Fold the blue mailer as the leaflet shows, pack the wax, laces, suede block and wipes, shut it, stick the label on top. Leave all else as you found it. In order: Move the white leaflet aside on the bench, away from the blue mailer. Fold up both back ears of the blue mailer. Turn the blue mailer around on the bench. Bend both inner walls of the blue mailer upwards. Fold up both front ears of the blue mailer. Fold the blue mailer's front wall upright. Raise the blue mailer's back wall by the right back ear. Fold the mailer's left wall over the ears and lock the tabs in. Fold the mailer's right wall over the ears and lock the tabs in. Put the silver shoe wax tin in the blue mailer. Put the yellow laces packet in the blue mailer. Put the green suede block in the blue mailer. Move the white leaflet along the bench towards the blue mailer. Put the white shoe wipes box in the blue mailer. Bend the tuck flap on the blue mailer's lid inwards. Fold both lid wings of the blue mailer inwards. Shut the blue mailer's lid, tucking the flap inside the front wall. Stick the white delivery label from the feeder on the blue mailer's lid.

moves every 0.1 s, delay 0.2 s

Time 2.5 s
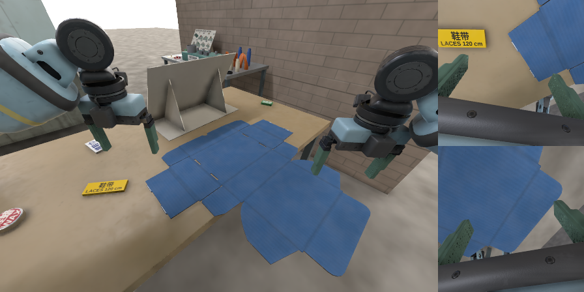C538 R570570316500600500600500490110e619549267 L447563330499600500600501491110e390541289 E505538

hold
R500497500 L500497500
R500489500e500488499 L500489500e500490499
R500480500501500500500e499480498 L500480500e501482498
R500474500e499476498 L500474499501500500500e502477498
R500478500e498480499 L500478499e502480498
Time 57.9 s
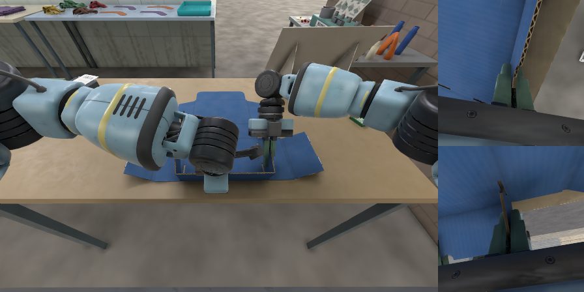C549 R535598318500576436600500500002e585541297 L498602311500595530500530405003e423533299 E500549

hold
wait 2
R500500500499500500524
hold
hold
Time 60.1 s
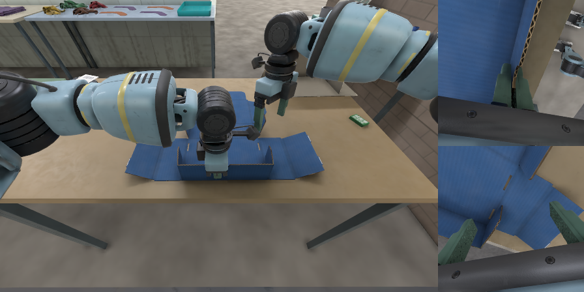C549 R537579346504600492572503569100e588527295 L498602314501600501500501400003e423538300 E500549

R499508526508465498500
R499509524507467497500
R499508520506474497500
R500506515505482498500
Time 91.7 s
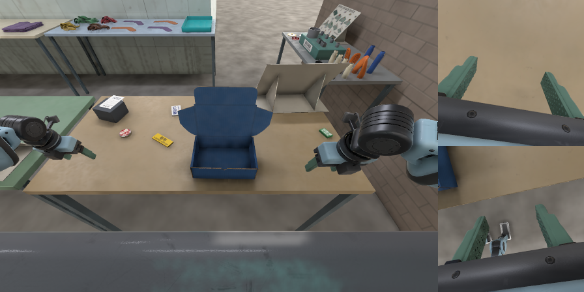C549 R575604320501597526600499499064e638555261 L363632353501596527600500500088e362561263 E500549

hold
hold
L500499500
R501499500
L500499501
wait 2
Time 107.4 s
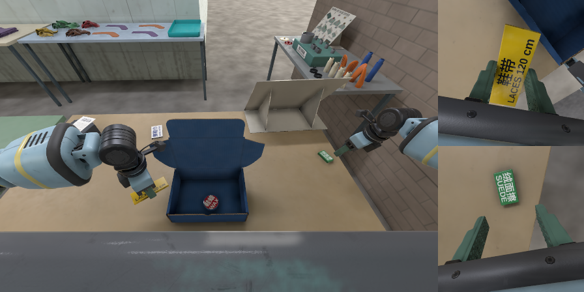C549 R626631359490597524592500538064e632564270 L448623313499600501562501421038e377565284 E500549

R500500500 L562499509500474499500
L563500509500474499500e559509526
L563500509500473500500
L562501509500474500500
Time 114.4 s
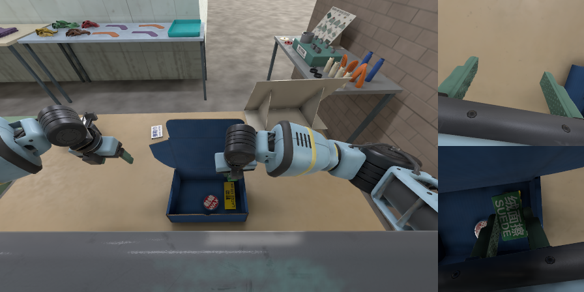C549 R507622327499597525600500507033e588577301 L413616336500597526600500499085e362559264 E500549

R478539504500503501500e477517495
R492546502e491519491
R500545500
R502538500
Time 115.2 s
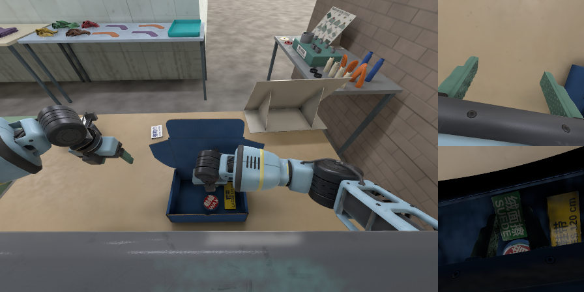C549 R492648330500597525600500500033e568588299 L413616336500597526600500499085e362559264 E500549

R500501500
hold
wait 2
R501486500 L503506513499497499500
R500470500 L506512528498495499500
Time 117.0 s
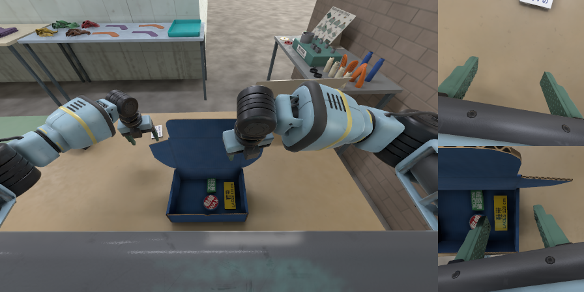C549 R520597329502595530597490524060e595556304 L421632374496599516597500522085e391569295 E500549

R553487541504476490500e533487479
R552488540504476490500e529493479
R552489540504476489500e524498481
R552487540504476489500e520495482
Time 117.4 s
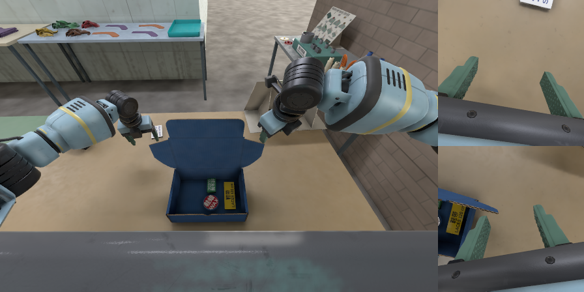C549 R543589344504593536581476553060e612548295 L421632374496599517597500522085e391569295 E500549

R552488540504475490500
R551488540504475490500
R551489540504476490500
R551488540504476490500
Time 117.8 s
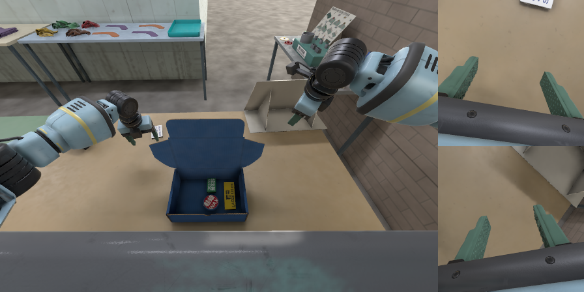C549 R565584361503591542553463576060e621546287 L421632374496599517597500522085e391569295 E500549

R550487539504476490500
R547488537504478490500
R537491530504482492500
R526494522503487494500
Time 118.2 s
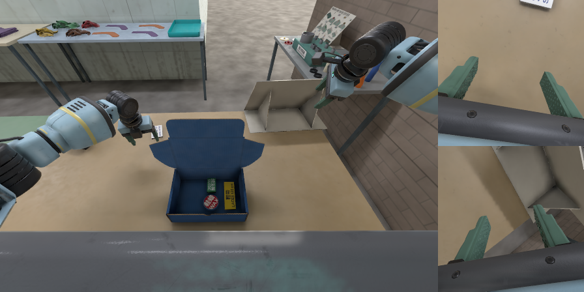C549 R587579377500588547518454587060e624545285 L421632374496599517597500522085e391569295 E500549

R514497512502493497500
R504499504501497499500
hold
hold
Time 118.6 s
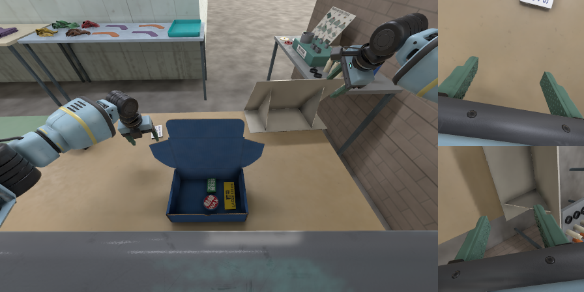C549 R599576387497587550496450587060e622544287 L421632374496599517597500522085e391569295 E500549

hold
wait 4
B503500500
B514502501
B530504501
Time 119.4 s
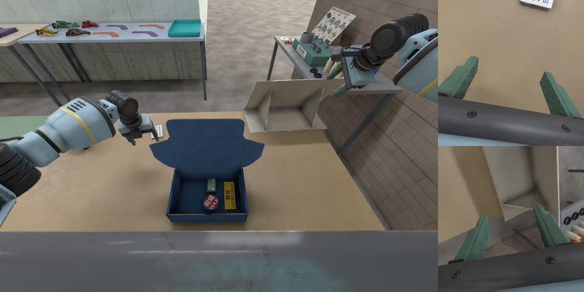C549 R599576387497586550496450586060e622544287 L421632374496599517597500522085e391569295 E500549

L499503504500500500500 B544505502
B551506502
R499503504 B549506502
B540505502
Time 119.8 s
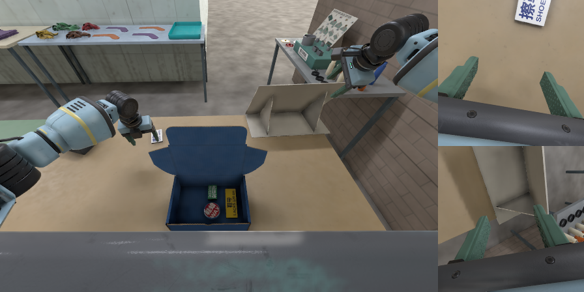C549 R599576387497586551496449586060e622544288 L421632374496598517597500522085e391570296 E500549

B524503501
hold
hold
hold
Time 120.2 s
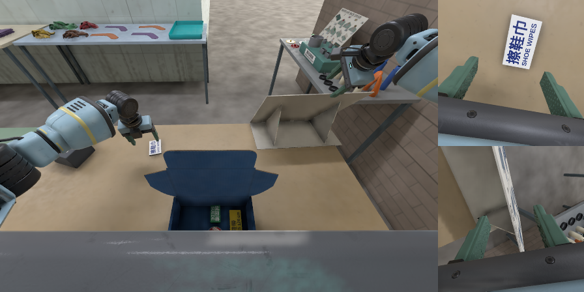C549 R599577387497587550496450587060e622544285 L421633373496599517597500522085e391569293 E500549

hold
hold
hold
hold
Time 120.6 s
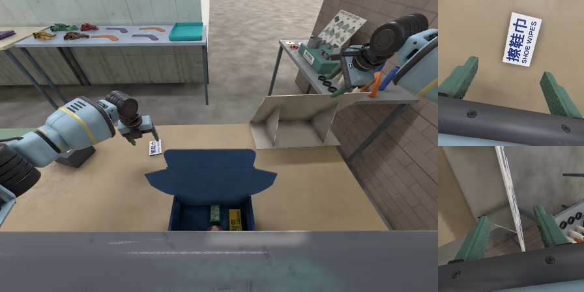C549 R599576387497586550496450586060e622544287 L421632374496598517597500522085e391570295 E500549

hold
hold
hold
R500512507
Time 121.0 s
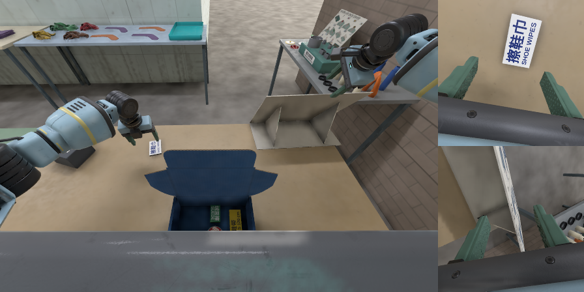C549 R599576387497586550496450586060e622544287 L421632374496598517597500522085e391570295 E500549

R501524514
R501532517
R500531518
R499528516
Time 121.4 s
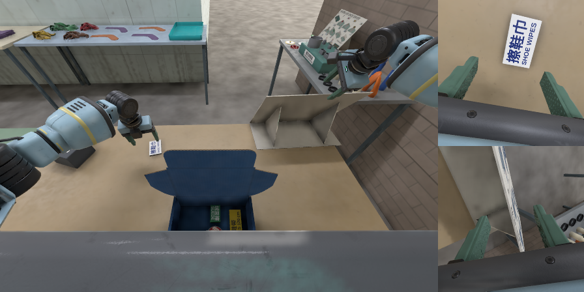C549 R599581390497587550496450587060e620546289 L421633374496598517597500522085e391570295 E500549

R499524514500500499500
R500514508
hold
hold
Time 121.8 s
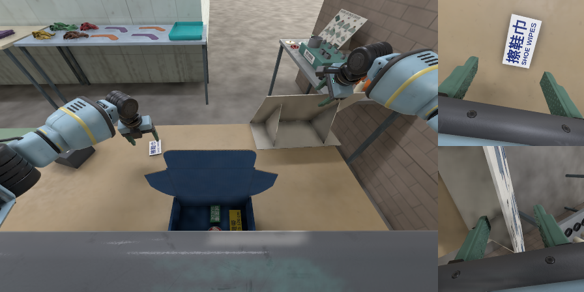C549 R599594397497587550496450587060e614551294 L421632374496598517597500522085e391570295 E500549

R500500500500500500460
R500500500500500500460
R500500500500500500460
R500500500500500500463
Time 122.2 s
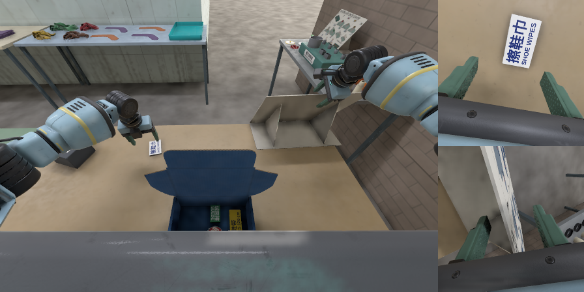C549 R599595398498587550495450587051e613552294 L421632374496598517597500522085e391570295 E500549

hold
hold
hold
hold
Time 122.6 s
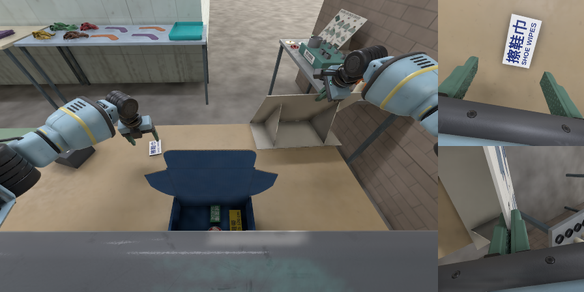C549 R599595398498587550495450587003e613552294 L421633374496598517597500522085e391570295 E500549

hold
hold
R500498500
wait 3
R499488500
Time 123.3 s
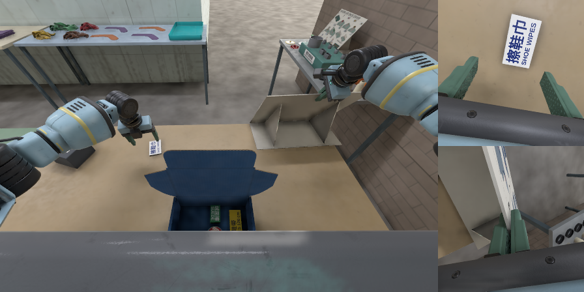C549 R599595398498587549495451587003e613552294 L421632374496598517597500522085e391570295 E500549

R497479499
R485479493
R472489485e508494494
R460495480501500501500e508497494
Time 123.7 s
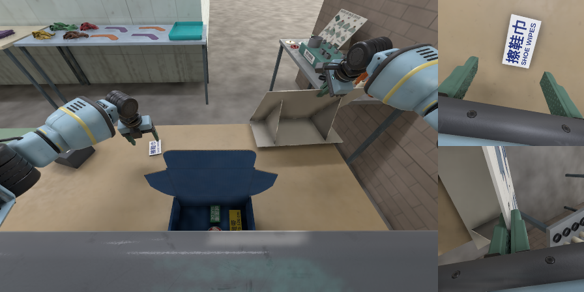C549 R598589397498587549495451587003e613550294 L421632374496598517597500522085e391570295 E500549

R453497478e505499496
R450501475e502501499
R450500475e498501502
R450498476e495500505
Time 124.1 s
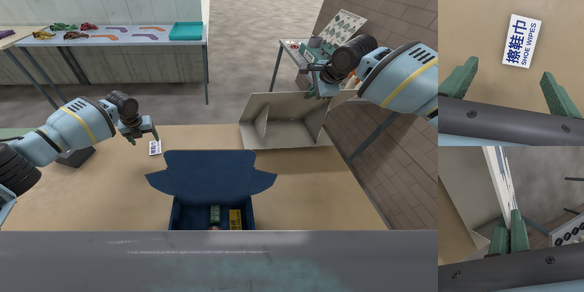C549 R581588389498587550496450586003e616548292 L421633374496598517597500522085e391569295 E500549

R449499476e491500507
R450500475e488501509
R449498475e485500510
R450500475e483500512
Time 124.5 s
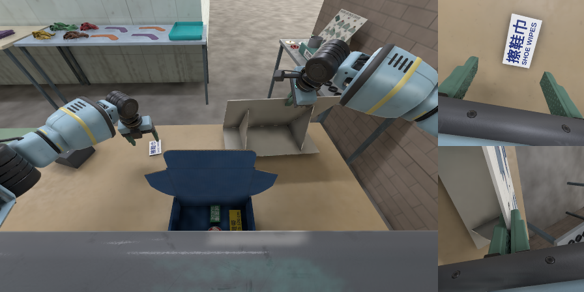C549 R559588378498587550496450587003e614548294 L421633374496598517597500522085e391570295 E500549

R451501476e480500513
R458503480e481502512
R466505484e483503509
R481512490500500501500e491506505
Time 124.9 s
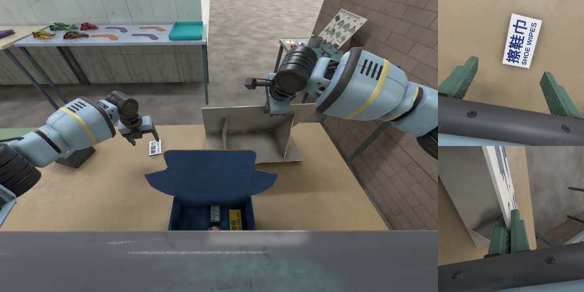C549 R538588368499587550496450587003e606549299 L421633374496598517597500522085e391570295 E500549

R494514497
R501514500
R501508500500500500540
R500503500500500500540
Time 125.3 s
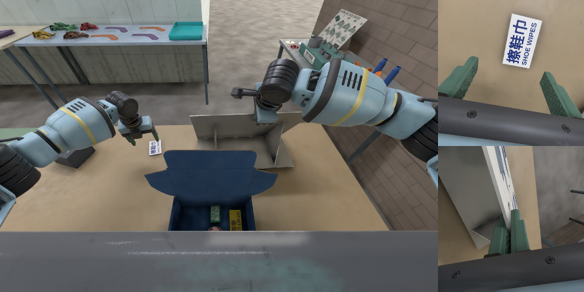C549 R532593364498587550496450587003e601551302 L421633373496599517597500522085e391570295 E500549

R499502500500500500540
R500502500500500500536
R500501500
hold
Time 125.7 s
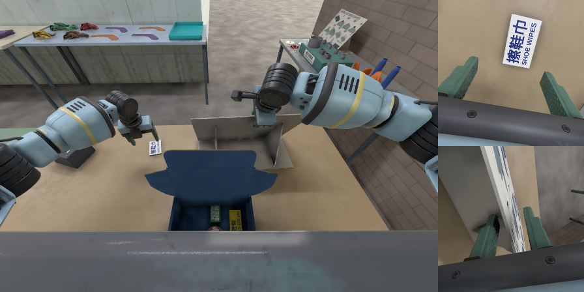C549 R532595365498587550496450587041e601552302 L421633374496598517597500522085e391570295 E500549

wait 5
R501500499
hold
hold
hold
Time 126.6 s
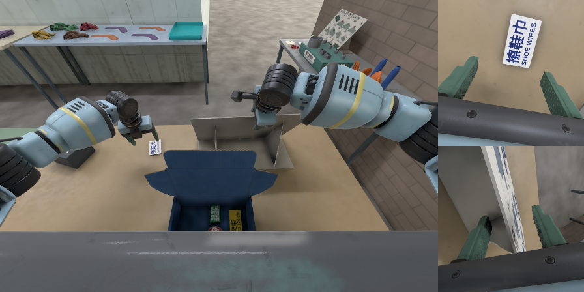C549 R532595365498587550496450587056e602552302 L421633373496598517597500522085e391570295 E500549

R500490494 L502509506
R501478487500500500490 L504519513
R507466480498500501500 L506529517
R515462474495500502500 L505533517
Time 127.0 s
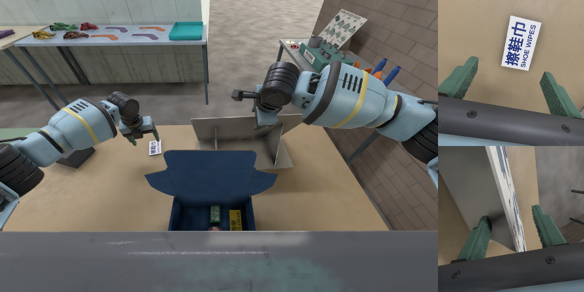C549 R532592363498587550496450587056e602551301 L422635375496599517597500522085e392570295 E500549

R530471471489499505500 L503532512
R545485471484499507500 L501528507
R554495472481500509500 L500520504
R555498473480500509500e538499465 L500512503500500500462
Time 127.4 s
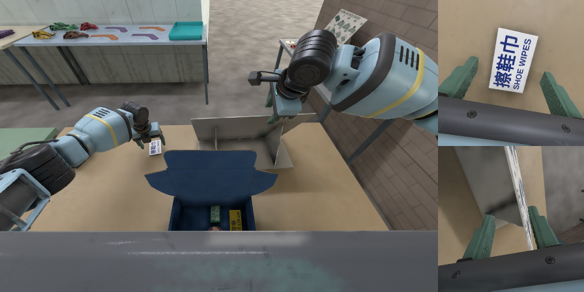C549 R541579352493591540498460592046e610545297 L423648381496599516598500522085e404575300 E500549

R554498475480499509500e532499466
R550498477481499509500e526500470
R540499481484500507500
R528499487489500505500
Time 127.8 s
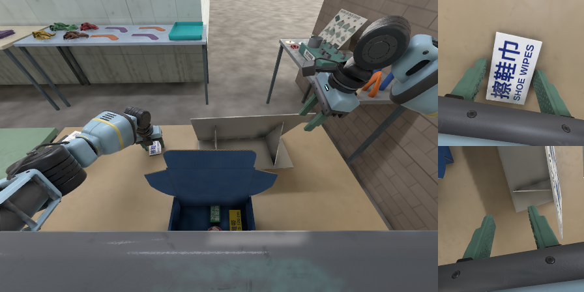C549 R564578340480597513501486599046e626545282 L423653382496599517598500522057e408577301 E500549

R514498493
R505500498498500500500
L500501500500500500490
hold
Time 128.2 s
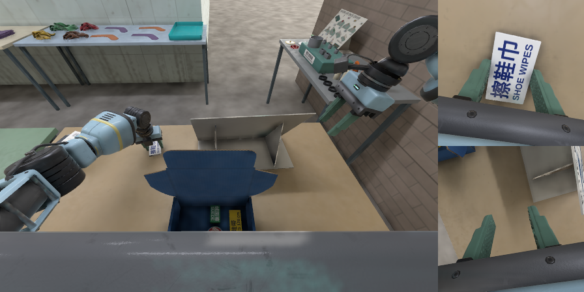C549 R574577335474596501501499600046e632546275 L423652382496599517598500522054e408577301 E500549

hold
hold
L500488498
L499472494
L495455488e467480491
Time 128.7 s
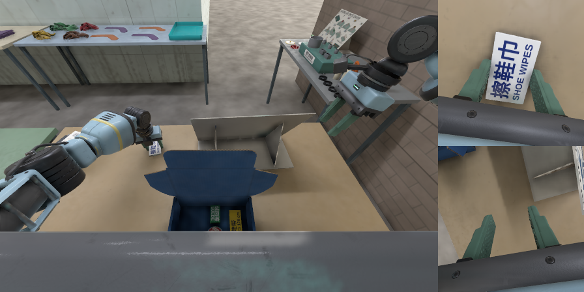C549 R574577335474597500501500600046e631546275 L423652382496599517598500522053e408577301 E500549

L491446481500500500500
L490441477
L492443473500501500500
L500446467500503500500
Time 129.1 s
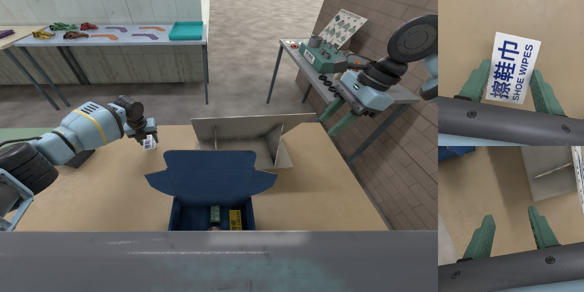C549 R574577336474597500501500600046e631545275 L421636378496598518598500522053e395571297 E500549

L508449461500504500500
L515453457501505501500e475481482
L518456455502506501500
L519458454501506500500
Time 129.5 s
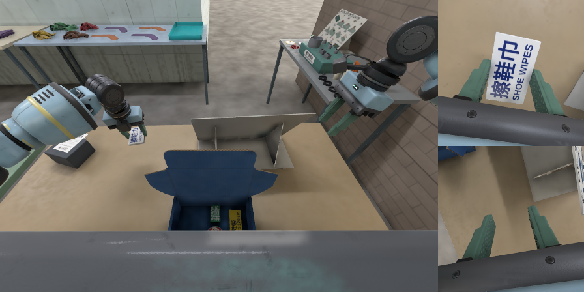C549 R574577336474597500501500600046e632546275 L421613364497598519598500519053e381563289 E500549

L520458454501506500500
L520457454501506500500
L520457454501506500500
L519459455501506500500
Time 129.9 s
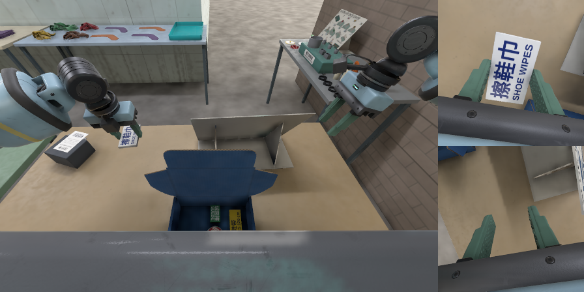C549 R574577336474597500501500600046e632546275 L429595345498597522599500511053e373556283 E500549

L518462458501505500500e498480500
L514469466501504501500e498475500
L510478476501503501500e499478500
L506488487500502500500
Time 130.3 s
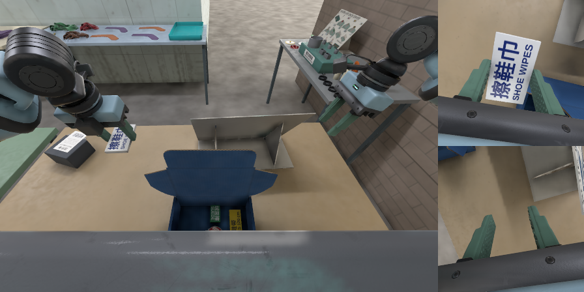C549 R574577336474597500501500600046e631546275 L437577326500597525600500503053e371549281 E500549

L502496496
hold
hold
B499500500
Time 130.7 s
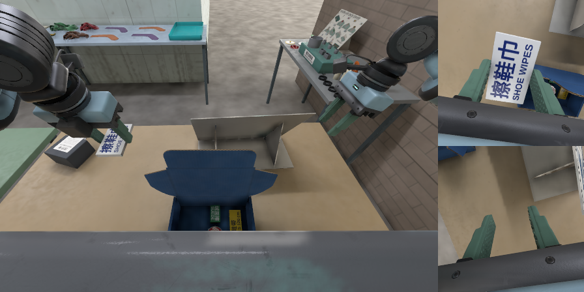C549 R574577335474597500501500600046e631546275 L440571319500597526600500500053e371543281 E500549

B493501500
B482502500
B468503500
B456504500
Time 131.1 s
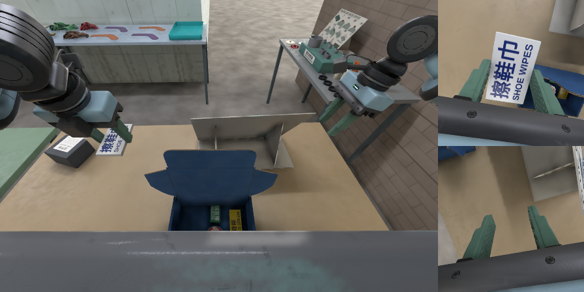C549 R574577335474597500501500600046e631545274 L439571319500597526600500500053e371543280 E500549

B446505499
B440505499
B437506499
B438506500
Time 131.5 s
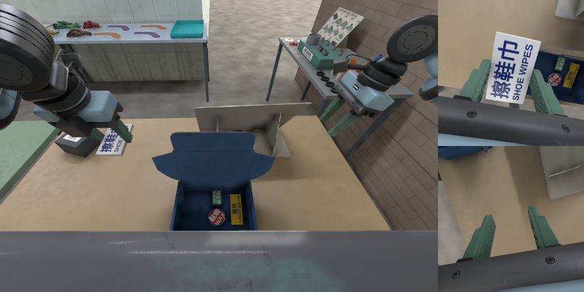C549 R574577335474597500501500600046e631545275 L440571319500597526600500500053e371543281 E500549

B441505500
B446505500
B454504499
B465503499
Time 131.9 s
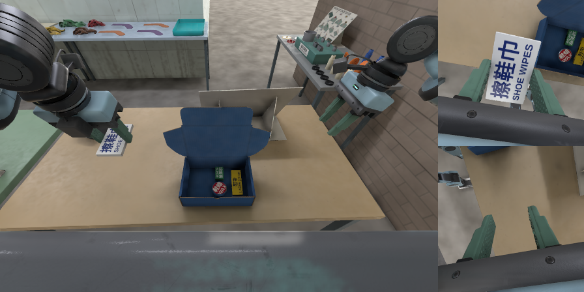C549 R574577336474597500501500600046e632546275 L440571319500597526600500500053e371543282 E500549

B478502500
hold
hold
hold
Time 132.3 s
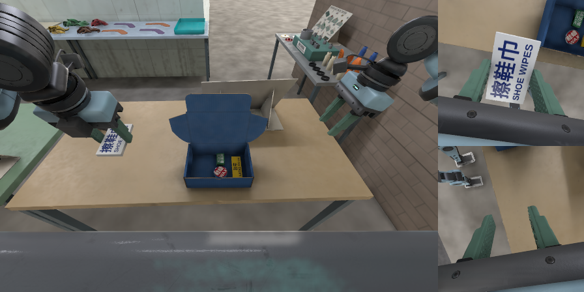C549 R574577336474597501501500600046e632546276 L440571320500596526600500500053e371543282 E500549

hold
hold
hold
hold
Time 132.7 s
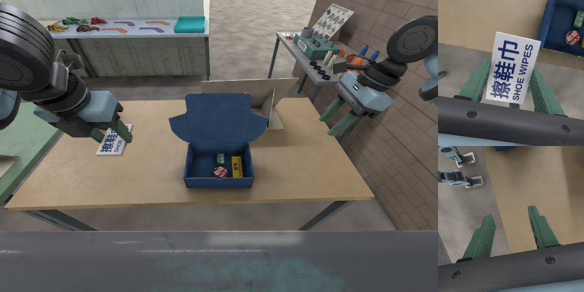C549 R574577335474597500501500600046e631545274 L440571319500597526600500500053e371543280 E500549

hold
hold
hold
L507509505
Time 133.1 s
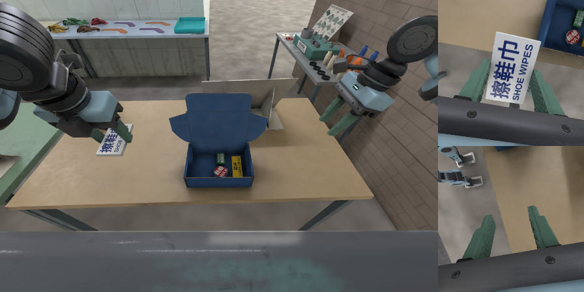C549 R574577335474597500501500600046e631545275 L440571319500597526600500500053e371543281 E500549

L516519513499500500500
L526530521498500500500
L532536526498500500500
L536541527498500499500
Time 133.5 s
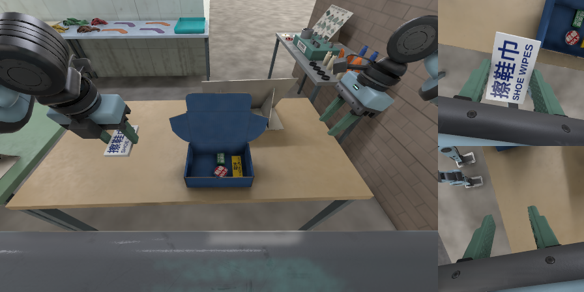C549 R574577336474597500501500600046e632546275 L443575322500597525600500500053e373545284 E500549

L537542528499500499500
L537542528499500499500
L537543529499500500500
L537543529498500500500e538518519
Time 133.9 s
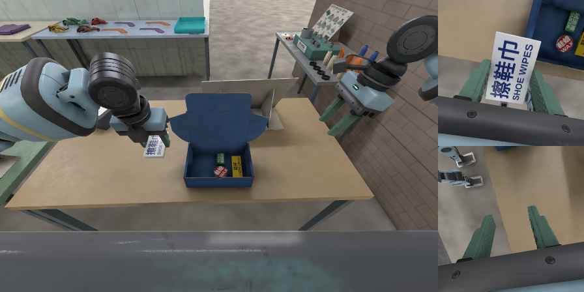C549 R574577335474597500501500600046e631545275 L457592333500598522600500500053e386554295 E500549

L537543529e539517517
L535544528499500499500e539518513
L531547524499500499500e537521509
L522546518499500499500e529521504
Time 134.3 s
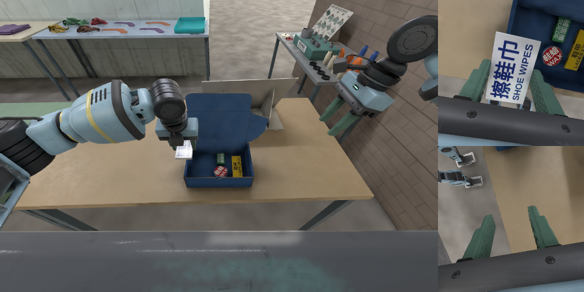C549 R574577335474597500501500600046e631545275 L473610345499598519600501500053e403562304 E500549

L513548510e519522499
L506547505e512521496
L502546501e508520494
L500540500
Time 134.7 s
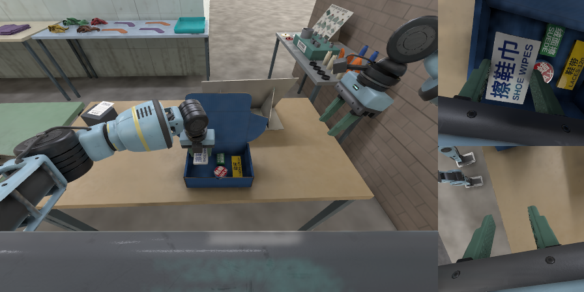C549 R574577335474597500501500600046e631546275 L482630353500599517600500500053e415571306 E500549

L500531500
L500521500
L500514500500500500512
L500507500
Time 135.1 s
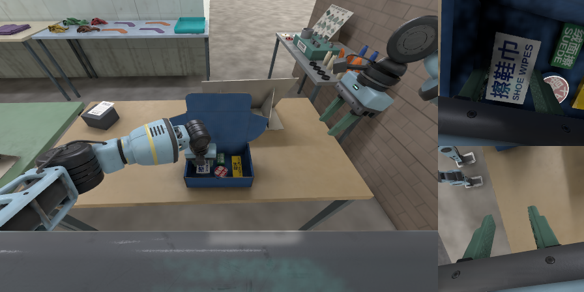C549 R574577336474597500501500600046e631545275 L483647353500599517600500500053e419578303 E500549

hold
hold
hold
hold
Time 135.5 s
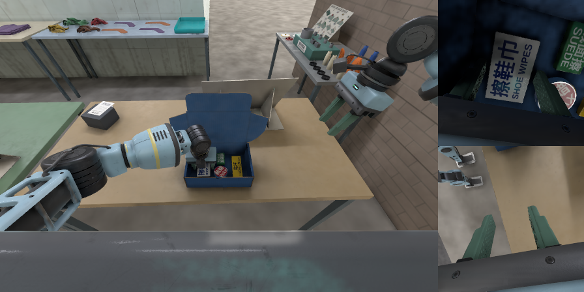C549 R574577336474597500501500600046e631546275 L483651353500598517600500499065e420580303 E500549

R490498508500500501500 L499487500
R479496517500500503500 L499471500
R467494527500500505500 L499454501
R459493534500500506500 L498445501500501500481e489473508
R454491538500500506500 L492442503501506499500e482470506
